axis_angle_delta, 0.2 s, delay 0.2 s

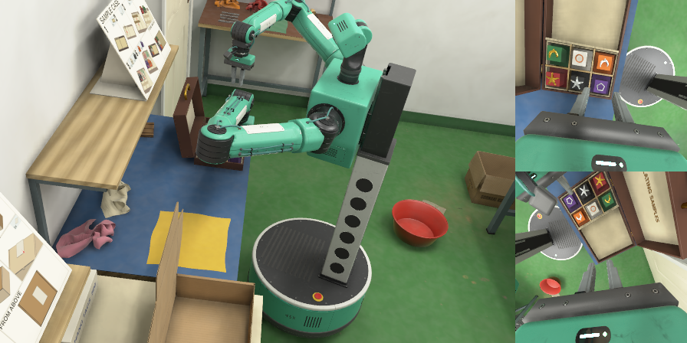R 484 -7 1064, 0 1 -100, 100 1 0, 22. L 398 156 906, 7 -20 -98, -95 -30 -1, 44. Base. Camera -142 1690 2007, 22 -76 -61, -92 -36 13

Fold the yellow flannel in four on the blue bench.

right position: 0.0 0.0 3.9
left position: 0.0 0.1 3.8; rotation: 0.62 -0.78 0.08 0.1
base: 0.0 0.0 0.0
